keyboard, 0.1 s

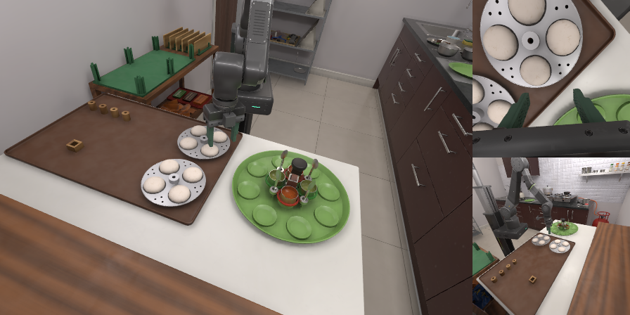R 2 472 595, 0 100 0, 90 0 44, 67. Base. Camera 552, 7 67 74, 100 -10 0

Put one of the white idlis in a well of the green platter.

> a10 f5 w4
